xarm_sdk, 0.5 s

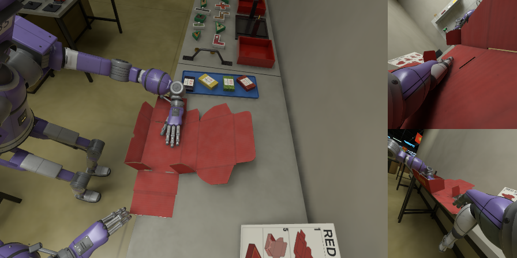R 495 -317 798, 21 48 -85, 63 60 50, 96, tips 15 -12 123, 21 105 124, 4 106 125, -12 107 122. L 627 95 731, 7 -39 -92, -4 92 -39, 29, tips 55 -104 74, 27 -143 97, 4 -153 102, -18 -145 97. Base. Camera 739 -380 1528, -2 55 -83, 99 12 6
right.set_servo_cartesian([495.0, -316.5, 797.6, 149.8, -10.0, 139.3])
right.set_gripper_position(850)
right.move_thumb(14.6, -12.1, 122.9)
right.move_index(20.8, 105.1, 124.3)
right.move_middle(3.6, 105.8, 125.1)
right.move_ring(-12.3, 106.5, 122.0)
left.set_servo_cartesian([626.6, 95.1, 730.5, -157.1, 2.7, -176.1])
left.set_gripper_position(260)
left.move_thumb(55.4, -103.9, 74.0)
left.move_index(26.8, -143.2, 97.0)
left.move_middle(4.5, -153.3, 102.1)
left.move_ring(-17.7, -144.8, 97.2)
base.move(0.0, 0.0, 0.0)

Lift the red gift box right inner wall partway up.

right.set_servo_cartesian([489.1, -324.5, 739.2, 148.1, -0.2, 147.3])
right.move_thumb(14.7, -12.4, 123.3)
right.move_index(20.8, 104.7, 124.8)
right.move_middle(3.6, 105.1, 125.5)
left.set_servo_cartesian([625.6, 97.5, 719.4, -160.0, 2.4, -176.2])
left.set_gripper_position(127)
left.move_index(26.5, -133.1, 106.7)
left.move_middle(5.4, -144.0, 111.4)
left.move_ring(-17.6, -145.0, 97.2)
